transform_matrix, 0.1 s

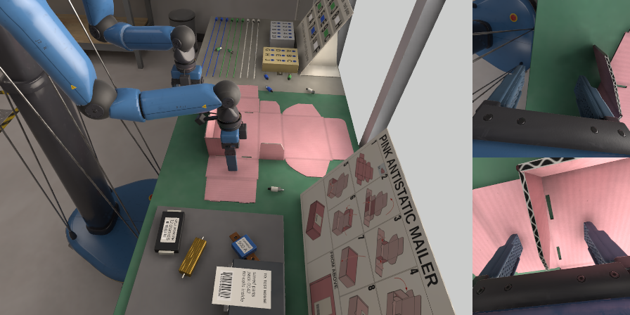R 515 -119 16, 10 0 -100, -2 100 0, 94. L 336 118 45, 0 0 -100, 100 2 0, 76. Base. Camera 569 -814 731, -5 69 -72, 100 8 1
right matrix: -0.995 -0.018 0.096 0.515 -0.018 1.000 0.003 -0.119 -0.096 0.001 -0.995 0.016; gripper: 0.094
left matrix: -0.016 1.000 0.001 0.336 1.000 0.016 -0.005 0.118 -0.005 0.001 -1.000 0.045; gripper: 0.076
base: 0.000 0.000 0.000

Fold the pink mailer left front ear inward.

right matrix: -0.995 -0.018 0.096 0.515 -0.018 1.000 0.001 -0.120 -0.096 -0.001 -0.995 0.003
left matrix: -0.016 1.000 -0.002 0.338 1.000 0.016 -0.004 0.117 -0.004 -0.002 -1.000 0.044
